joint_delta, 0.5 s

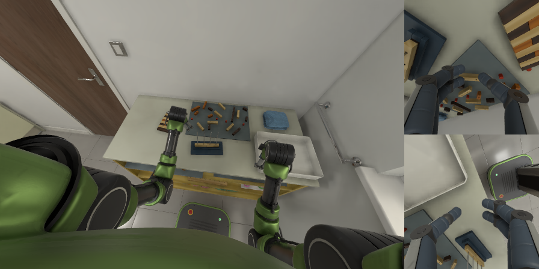R joints -4 -7 140 -12 -95 -166, 416 -217 157, 0 0 -100, -97 26 0, 34, tips 0 -26 146, 12 25 147, -12 25 147. L joints 0 9 109 -16 -78 -131, 593 216 102, 21 -24 -95, 72 70 -1, 22, tips 0 20 146, 12 -19 147, -12 -19 147. Torso joints 678. Base. Camera 98 18 801, 53 11 -84, 21 -98 0

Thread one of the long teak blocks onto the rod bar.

R496494510497498502501t500500500i500500500m500500500 L502494511502498498501t500500500i500501500m500501500 B565459403
